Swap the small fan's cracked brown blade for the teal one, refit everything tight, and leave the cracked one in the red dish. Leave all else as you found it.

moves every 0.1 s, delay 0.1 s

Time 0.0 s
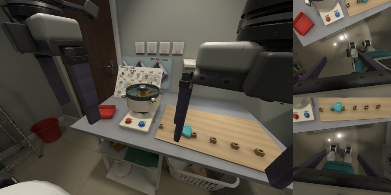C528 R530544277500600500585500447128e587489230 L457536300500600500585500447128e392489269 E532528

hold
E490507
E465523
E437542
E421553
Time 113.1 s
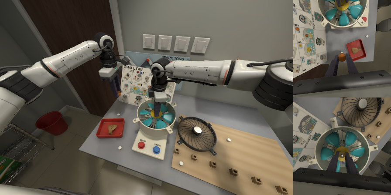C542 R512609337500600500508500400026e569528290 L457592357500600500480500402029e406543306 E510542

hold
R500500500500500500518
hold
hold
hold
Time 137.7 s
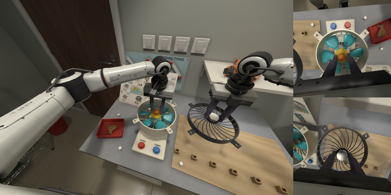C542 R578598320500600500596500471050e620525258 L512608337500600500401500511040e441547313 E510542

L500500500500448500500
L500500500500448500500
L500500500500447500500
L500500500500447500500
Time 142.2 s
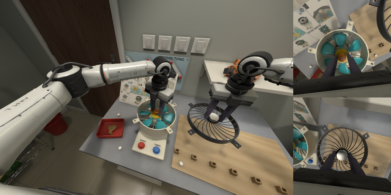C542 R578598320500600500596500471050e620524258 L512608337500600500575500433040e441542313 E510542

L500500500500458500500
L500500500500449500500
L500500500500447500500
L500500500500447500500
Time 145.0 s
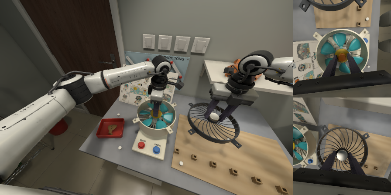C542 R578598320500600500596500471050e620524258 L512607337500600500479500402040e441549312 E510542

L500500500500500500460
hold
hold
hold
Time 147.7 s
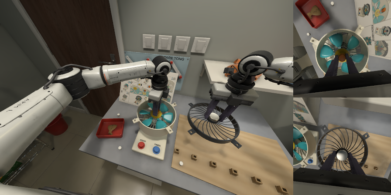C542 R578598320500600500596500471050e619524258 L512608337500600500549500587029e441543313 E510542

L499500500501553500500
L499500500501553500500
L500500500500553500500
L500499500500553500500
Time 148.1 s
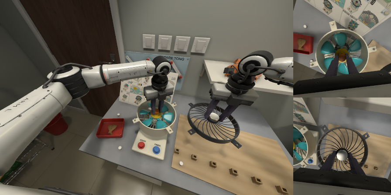C542 R578598320500600500596500471050e620524258 L512608337500600500597500525029e441543313 E510542

L500499500500553500500
L500500500500554500500
L500500500500551500500
L500500500500531500500
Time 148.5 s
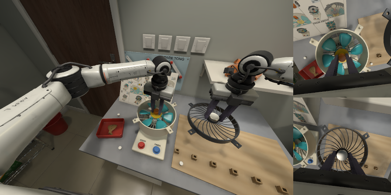C542 R578598320500600500596500471050e620524258 L512608337500600500586500449029e441542313 E510542

L500500500500512500500
hold
hold
L499500500500503500516
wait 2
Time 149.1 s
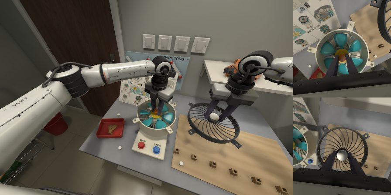C542 R578598320500600500596500471050e620524258 L512608337500600500576500435028e441542313 E510542

hold
hold
hold
R499499500 L501498499
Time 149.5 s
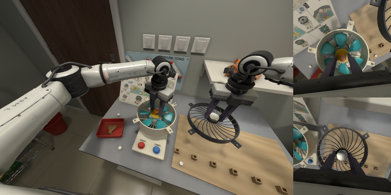C542 R578598320500600500596500471050e620524258 L512608337500600500575500434044e441542313 E510542

R493498502 L501493500
R484495504 L499486500501499500490
R471491508 L495477502501496500500
R459488511 L489471504500493500500
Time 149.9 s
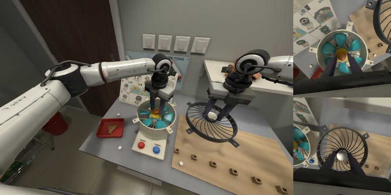C542 R574597321500600500596500471050e618524260 L512605337500600500575500434044e440540313 E510542

R452489513 L475477509499489500500
R450492513e468490527 L462488514499486500500
R449495513 L455496516500486500500
R449497514 L453501517500486500500
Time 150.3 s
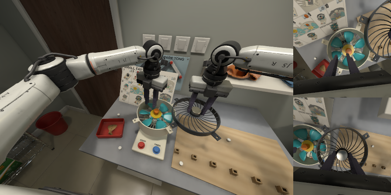C542 R554592326500600500596499471050e605520272 L502595341500600500584500447034e432536313 E510542

R449500513 L454510517500485500500
R449500514 L457520516500485501500
R451499513 L461529514500486501500
R454500512 L464536513500486500500
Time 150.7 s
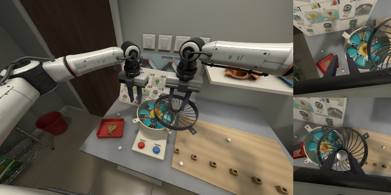C542 R532592332501600499596499471050e588520283 L482599348500600500594500467034e417538310 E510542

R466500509 L465539512500485500500
R479499506 L466539513500485500500
R491499503 L466538513500486500500
L466538512500486500500
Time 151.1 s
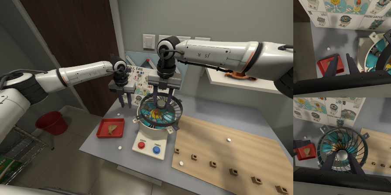C542 R516592336501600500596499471050e574521288 L466616354500600500599500489034e408546306 E510542

R500500500 L467537512500486500500
L469535511501487501500
L477526508501490501500
L486516505500494500500
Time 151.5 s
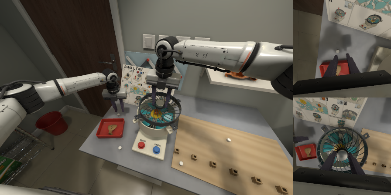C542 R516592336500600500596500471050e573521288 L451632359500600500600500510034e403552303 E510542

L494507503500497500500
hold
hold
hold
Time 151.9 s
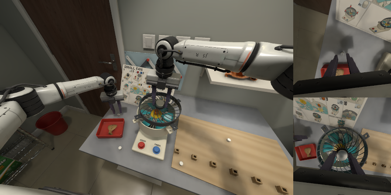C542 R516592336500600500596500471050e573521288 L447637361500600500599500516034e403554303 E510542

hold
R497501501
R494503501
R492507501
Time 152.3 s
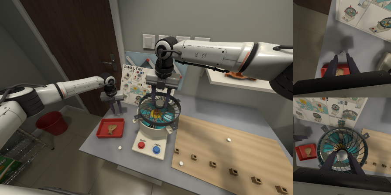C542 R515592337500600500596500471050e572521288 L448637361500600500599500516034e403554303 E510542

R492510501
R495513501
R498513500
R500510500
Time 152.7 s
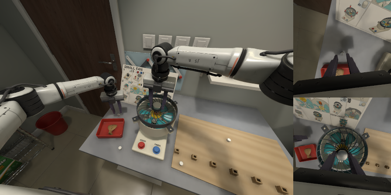C542 R512597337500600500596500471050e570524289 L448637361500600500599500516034e403554303 E510542

R501506500
R501503500
hold
hold
R500501500500500500519
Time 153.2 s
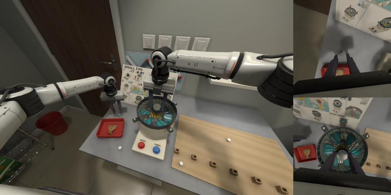C542 R512600337500600500596500471050e570525290 L448637361500600500599500516034e403554303 E510542

hold
hold
hold
hold
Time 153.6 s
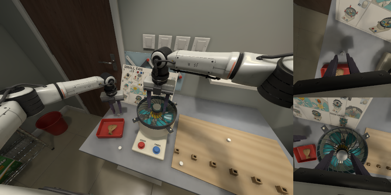C542 R512600337500600500596500471069e570526290 L448637361500600500599500516034e403554303 E510542

hold
R500496500
R500490500
R503483500500500500464e504488496
R510477498
R521479495
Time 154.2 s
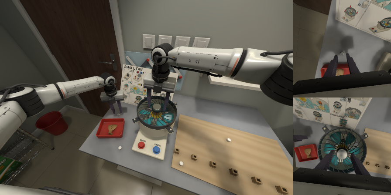C542 R513596337500600500596500471069e570523289 L448637361500600500599500516034e403554303 E510542

R534487492 L500500500
R544495490
R549500489
R549506489
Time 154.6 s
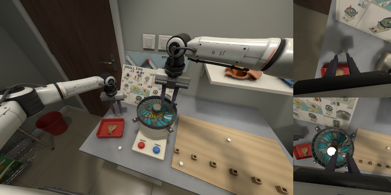C542 R527590334500600500596500471033e583519285 L448637361500600500599500516034e403554303 E510542

R547513490
R546520490e533506481
R545524490
R544525490
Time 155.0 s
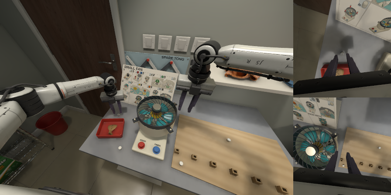C542 R548595329500600500596500471033e601521276 L448637361500600500599500516034e403554303 E510542

R544525490
R544525490
R544525491
R544525491
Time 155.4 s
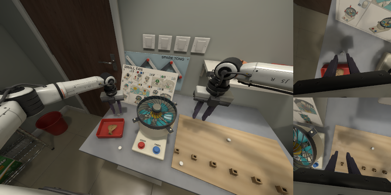C542 R567606325500600500596500471033e613527266 L448637361500600500599500516034e403554303 E510542

R544525490
R545525490
R544525490e514507479
R544525490
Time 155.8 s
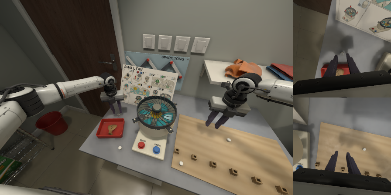C542 R587617321500600500596500471033e622533256 L448637361500600500599500516034e403554303 E510542

R544524491
R544525491
R542524491
R535520492
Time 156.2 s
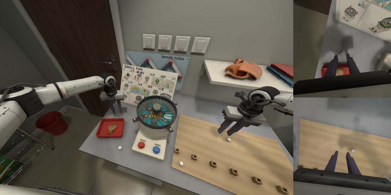C542 R606628316500600500596500471033e627537248 L448636361500600500599500516034e402554303 E510542

R524513495
R513507497
hold
R501500500
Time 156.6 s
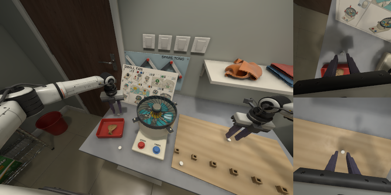C542 R618634314500600500596500471033e629540245 L448636361500600500599500516034e402554303 E510542

hold
hold
R500505500 L500505501
R500511501 L500512501
R500517501 L500518501
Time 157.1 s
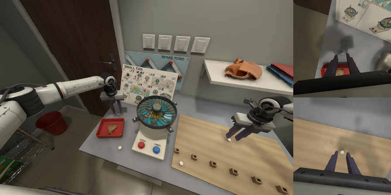C542 R618635314500600500596500471033e629540245 L448637361500600500599500516034e403554303 E510542

R500519501 L500520501
R500515500 L500515501
R500508500 L501508501
L500503500
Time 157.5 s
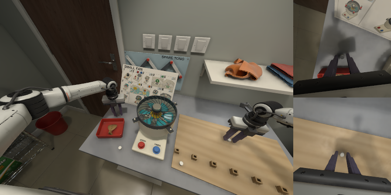C542 R618642314500600500596500471033e627543247 L448645361500600500599500516034e405557303 E510542

R500501500
R500500500500500500466 L499500500501500500466
hold
L500500500500500500500
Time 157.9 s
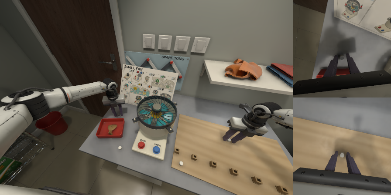C542 R618643314500600500596500471033e627543247 L448646361500600500599500516034e405558303 E510542

hold
hold
hold
L500500500
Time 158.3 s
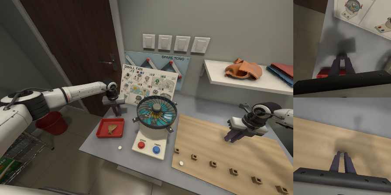C542 R618643314500600500596500471016e627543247 L448646361500600500599500516017e405558303 E510542

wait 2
R498495500 L501495500
R494490500500499500500 L504489500
R484482499500497500500e501489499 L512479501500498500500
R473476499500495500500 L521470502500496500500
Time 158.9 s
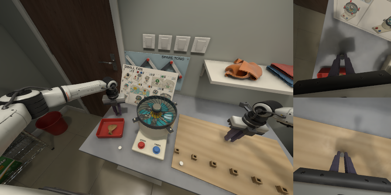C542 R616640314500600500596500472016e628542246 L449642361500600500599500516017e405557303 E510542

R464472499500493500500 L529464504500494500500
R458471498500491501500 L533463504499493500500
R455470498499491501500 L535462504499493500500
R454471498499491500500 L535462504500494500500
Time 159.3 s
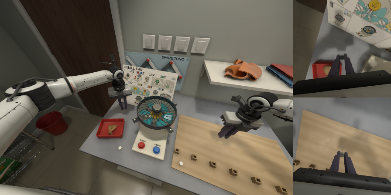C542 R600628313500600501599500483016e628538247 L462627363500600500597500525017e411552307 E510542

R453471499499491500500 L535462504500494500500
R454471499500491501500e490484516 L535462504500493500500
R455471498500491501500 L536462504500493500500
R455471498499491501500 L536464504500494500500
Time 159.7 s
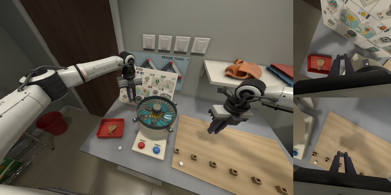C542 R579615313500600501600500497016e624532253 L478610365500600500594500535017e423544311 E510542

R455471499499491500500 L536469505501494500500
R455472499500491500500 L536477505501494500500
R454471498500491501500 L529487503500495500500
R454472498500492501500 L519495502
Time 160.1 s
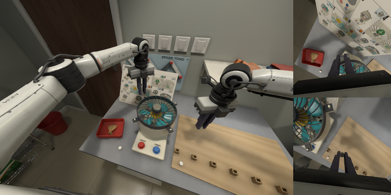C542 R559602312500600500599500511016e617526262 L493598367500600500590500543017e439537313 E510542

R454477499500492500500e474485522 L509499502501499499500
R453484499500491500500e470486523
R454496499500491501500e469494523
R457507498500492501500
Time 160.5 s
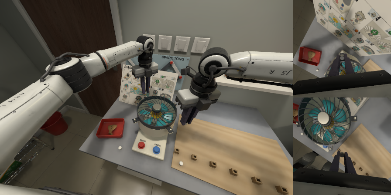C542 R539593311501600500597499524016e605519272 L497597367500600501589499545017e445536313 E510542

R467510499500494501500 L501501500
R479508500500496501500
R490504500
hold
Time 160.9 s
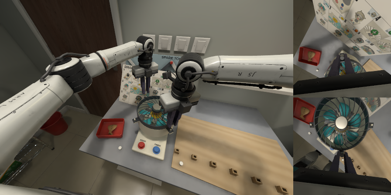C542 R526597311500600500595500532016e594520280 L497597367500600500589499545017e445536313 E510542

hold
hold
R501502498 L500502498
R502505497 L501505497
